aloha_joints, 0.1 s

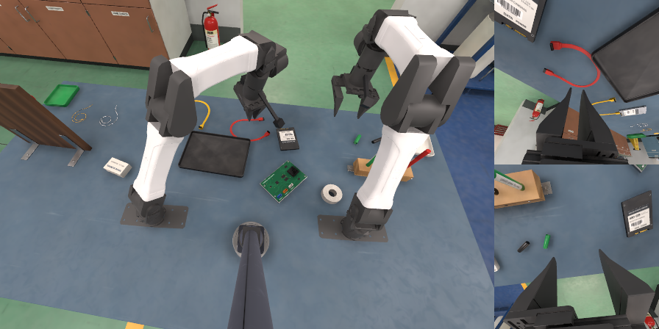R joints 0 30 66 88 88 1, 399 -294 975, -8 4 -100, 2 100 4, 75. L joints 42 37 60 79 109 75, 393 19 944, 26 20 -94, -55 84 3, 18. Camera -94 4 1478, 49 3 -87, 7 -100 0
[0.735, 0.654, 1.044, 1.381, 1.899, 1.302, 0.24, -0.003, 0.527, 1.158, 1.538, 1.533, 0.015, 1.00]

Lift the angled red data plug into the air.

[0.813, 0.724, 0.934, 1.401, 1.943, 1.485, 0.25, -0.003, 0.527, 1.158, 1.538, 1.533, 0.015, 1.00]
